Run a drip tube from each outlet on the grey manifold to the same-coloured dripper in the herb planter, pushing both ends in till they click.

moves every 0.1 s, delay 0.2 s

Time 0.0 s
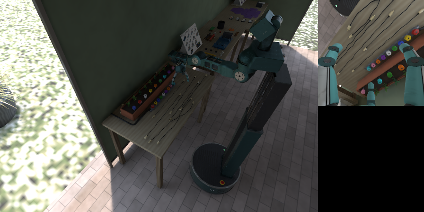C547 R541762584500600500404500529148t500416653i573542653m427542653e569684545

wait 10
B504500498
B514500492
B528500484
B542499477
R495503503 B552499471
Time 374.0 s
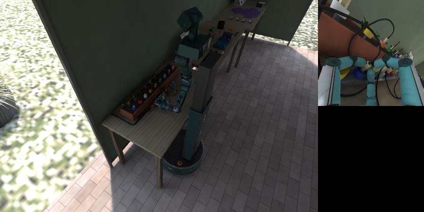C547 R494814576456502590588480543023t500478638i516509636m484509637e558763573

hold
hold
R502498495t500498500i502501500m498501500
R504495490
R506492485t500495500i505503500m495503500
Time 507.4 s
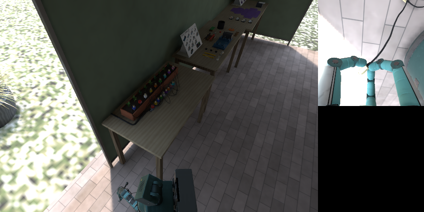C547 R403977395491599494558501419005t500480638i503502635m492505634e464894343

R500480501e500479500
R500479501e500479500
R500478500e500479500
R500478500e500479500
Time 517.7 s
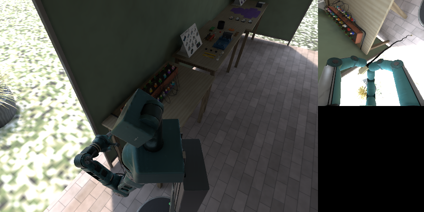C547 R421726398505575566442556441005t500480639i503502635m492505634e447747338

R523445507516520511500
R525446508516520511500
R526446508517519511500
R527447508517519510500
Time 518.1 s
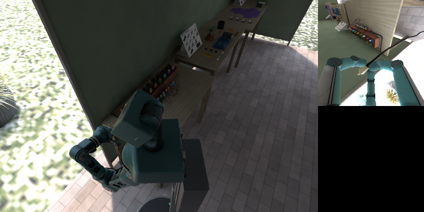C547 R431702401515559579421555474005t500480639i503502635m492505634e435740342

R529448509517519510500
R530451510517518510500
R529454510517517509500
R526460509515515508500
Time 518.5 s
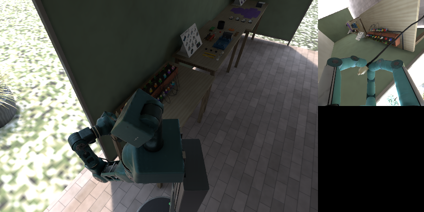C547 R443680405530543585411544509005t500480639i503502635m492505634e424729351

R523466507513512507500
R519473506510509505500
R515480504508507504500
R508489502505504502500
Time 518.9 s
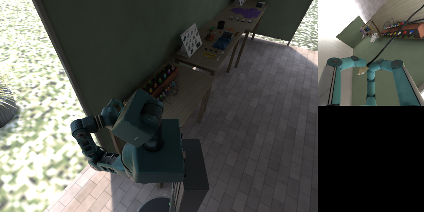C547 R454663408543530585411529535005t500480639i503502635m492505634e418718361

hold
hold
hold
R500500500
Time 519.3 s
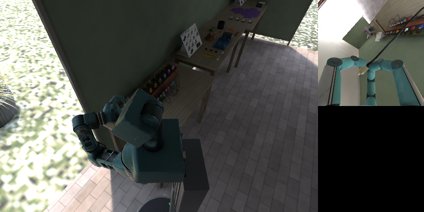C547 R457659409547526585412525541005t500480639i503502635m492505634e418715366

hold
hold
hold
B498500504
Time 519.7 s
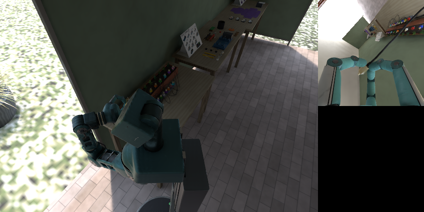C547 R457659409547526585412525541005t500480639i503502635m492505634e418715366

B495500511
B490500522
B485500532
B480499541
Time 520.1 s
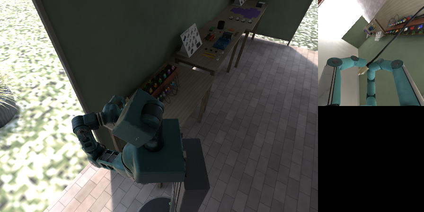C547 R457659408545526586411525539005t500480639i503502635m492505634e418715365

B477499549
R502500499 B473499557
R500500499 B470498563
B467498571
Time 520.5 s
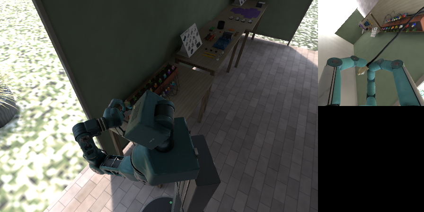C547 R456659403534526590407525528005t500480639i503502635m492505634e422715356

B465497575
B462497578
B461497581
B460497582
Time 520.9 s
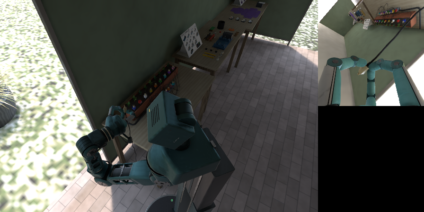C547 R455659393514526596403525507005t500480639i503502635m492505634e432715341

B460497584
B460497583
B461497581
B463497578
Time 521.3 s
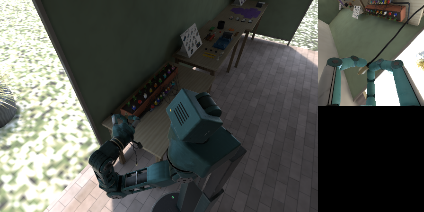C547 R458659383491526596404525484005t500480639i503502635m492505634e448715327

B465497574
B467497569
B470498562
B473498554
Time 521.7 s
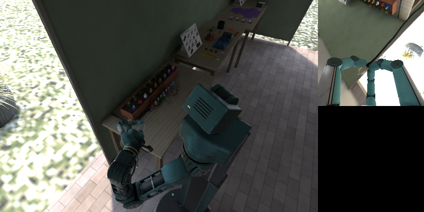C547 R463659374469526591411525463005t500480639i503502635m492505634e466715317

B477498547
B481499539
B486499530
B490499521
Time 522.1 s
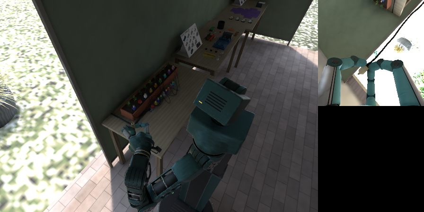C547 R467659369455526585418525449005t500480639i503502635m492505634e480715312

R498500499 B495499513
R499500500 B497499505
R499500500 B493499501
B484499501
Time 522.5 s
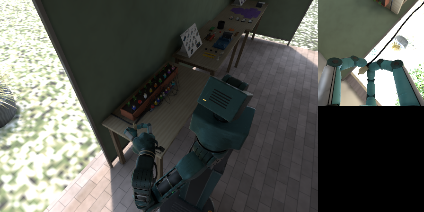C547 R468659368451526583420525445005t500480639i503502635m492505634e485715312

B475499499
B467499496
B459500494
B452500493
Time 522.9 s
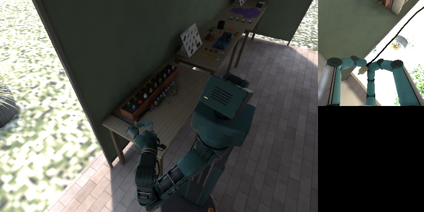C547 R471659372450526583421525444005t500480639i503502635m492505634e489715316

B445500494
B440500495
B436500494
B432501494
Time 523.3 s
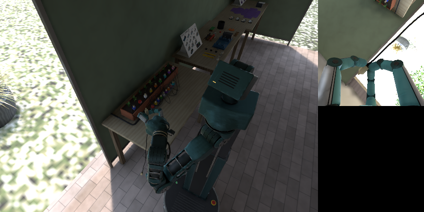C547 R482659392450526583421525444005t500480639i503502635m492505634e498715333

B429501494
B427501496
B427501497
B428501497
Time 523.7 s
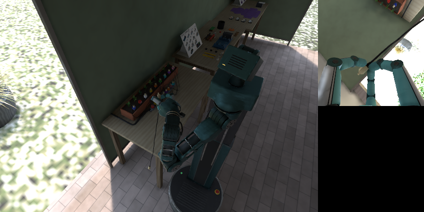C547 R496659418451526583420525445005t500480639i503502635m492505634e511715359

B429501497
B431501498
B434501499
B440501500
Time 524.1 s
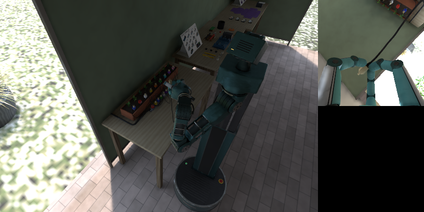C547 R511659445452526584420525446005t500480639i503502635m492505634e526715386

B445501501
B451501501
B458501501
B466501501
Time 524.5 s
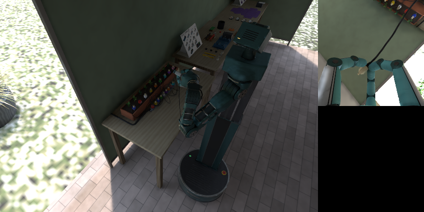C547 R524659468452526584420525446005t500480639i503502635m492505634e539715408

B474500502
B482500502
B491500501
B497500498
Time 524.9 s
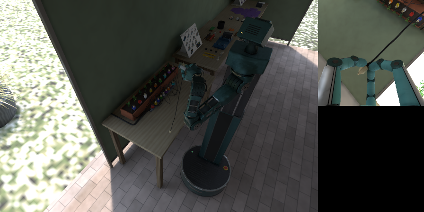C547 R531659479452526584420525446005t500480639i503502635m492505634e546715422

B500500493
B500500486
B500500479
R501500503 B500500472
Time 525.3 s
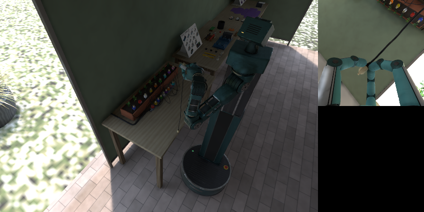C547 R531659480453526584419525447005t500480639i503502635m492505634e548715424

B500500466
B500500460
B500500454
B500500448
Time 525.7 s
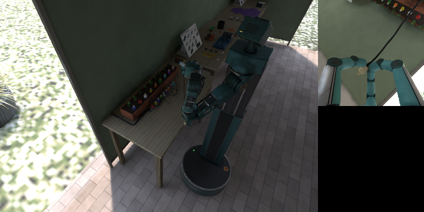C547 R533659489460526588415525454005t500480639i503502635m492505634e544715430

B500501443
R500500502500501500500 B500501438
B500501434
B500501429
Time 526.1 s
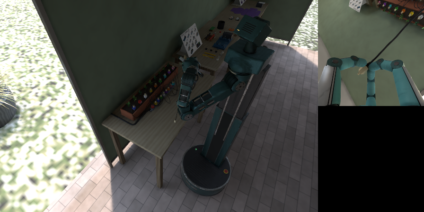C547 R535659502474526593409525468005t500480639i503502635m492505634e538715441

B500501426
B500501422
B500501419
B500501416
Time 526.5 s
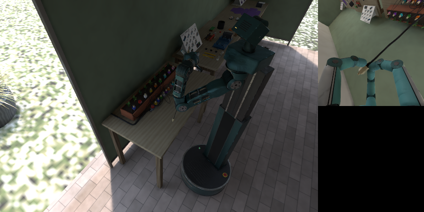C547 R543659520495526596404525488005t500480639i503502635m492505634e533715459

B501501415
B501501413
B500501412
B500501411
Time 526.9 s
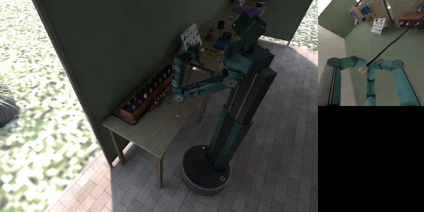C547 R556659537518526595404525512005t500480639i503502635m492505634e532715481

B500501412
B501501413
B501501414
B501501415
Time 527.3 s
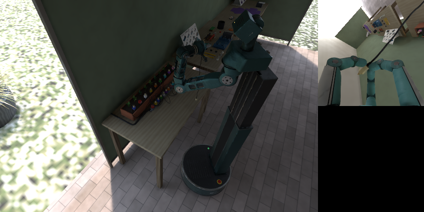C547 R575659552542526587410525536005t500480639i503502635m492505634e537715504

B500501417
B501501420
B501501424
B501501428
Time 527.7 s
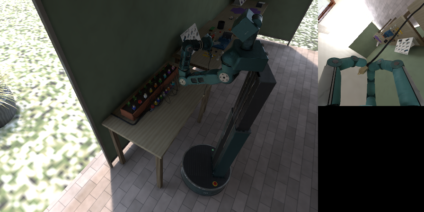C547 R595659561562526574422525557005t500480639i503502635m492505634e546715523

B500501432
B501501437
B501501442
B501501447
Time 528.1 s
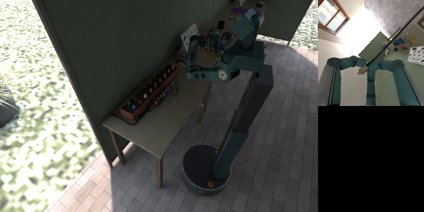C547 R613659564576526560435525572005t500480639i503502635m492505634e559715538

B500501452
B501501458
B501501464
R499500499 B501501471
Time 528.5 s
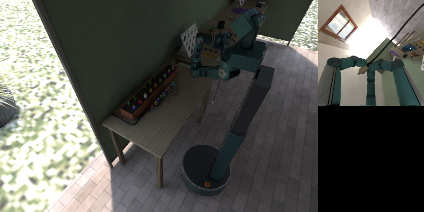C547 R627659565584526547447525581005t500480639i503502635m492505634e570715547

B500501477
B500501484
R499499500500499500500 B501501491
B503501497
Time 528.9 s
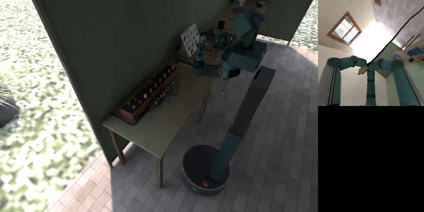C547 R634659564588526540453525585005t500480639i503502635m492505634e576715552

R499500500 B510501500
B522501499
B536501495
B548500489
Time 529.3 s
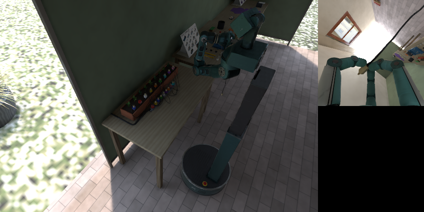C547 R633659565587526542452525584005t500480639i503502635m492505634e575715553

B556500489
B562499489
B565499490
B565498491
